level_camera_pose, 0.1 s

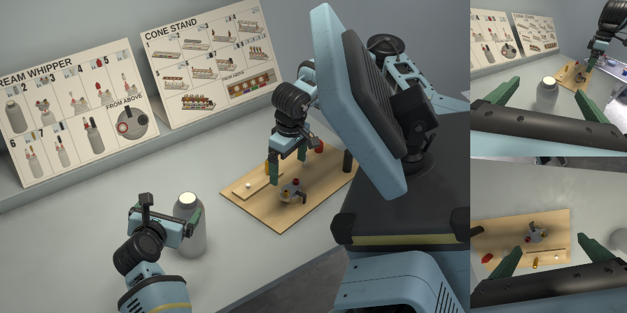R 115 1071 1249, 0 100 -1, -63 -1 -78, 110. L -159 997 1034, 23 29 93, 96 11 -27, 110. Base. Camera 1227, -1 64 77, 100 2 0
R529768562500600499437499422110 L460749509523529593596511473110 B500500500

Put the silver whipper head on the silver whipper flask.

R531778571499600500434499425110 L464752523527526593595505471110
